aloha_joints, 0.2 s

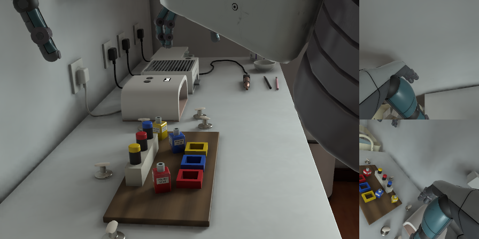R joints 47 143 -46 140 88 -5 34, 439 -479 228, 0 0 -100, 100 6 0, 108, tips 21 -7 153, 34 120 155, 9 123 154. L joints 116 24 -66 97 51 -97 62, 819 -22 310, 0 0 -100, -100 0 0, 119, tips 22 14 152, 30 -130 154, 6 -130 154. Torso joints 353. Camera 702 543 408, -20 -91 -35, -97 23 -4
[2.022, 0.416, -1.145, 1.691, 0.892, -1.691, 1.080, 1.00, 0.022, 0.014, 0.152, 0.030, -0.130, 0.154, 0.006, -0.130, 0.154, 0.822, 2.504, -0.796, 2.448, 1.528, -0.091, 0.600, 0.91, 0.021, -0.007, 0.153, 0.034, 0.120, 0.155, 0.009, 0.123, 0.154, 0.353]

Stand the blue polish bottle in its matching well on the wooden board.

[2.024, 0.412, -1.146, 1.692, 0.891, -1.695, 1.083, 1.00, 0.022, 0.014, 0.152, 0.030, -0.130, 0.154, 0.006, -0.130, 0.154, 0.923, 2.395, -0.799, 2.433, 1.707, -0.206, 0.319, 0.76, 0.022, 0.003, 0.153, 0.034, 0.110, 0.155, 0.009, 0.112, 0.154, 0.353]
